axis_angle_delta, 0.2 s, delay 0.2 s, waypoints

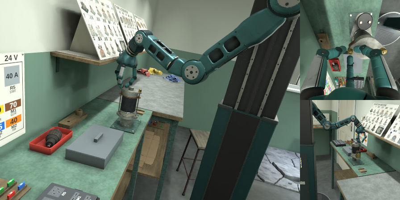R 45 -552 218, 2 -7 -100, 25 97 -6, 24, tips 0 -20 152, 18 10 152, -17 10 152. Base. Camera 821 -28 462, -86 -41 -31, -47 86 18

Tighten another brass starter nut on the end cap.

position: 0.0 0.0 -0.1; rotation: 0.16 -0.31 -0.94 0.2; gripper: 1.2; thumb: 0.0 0.7 0.0; index: -0.6 -0.3 0.0; middle: 0.6 -0.3 0.0
base: 0.0 0.0 0.0
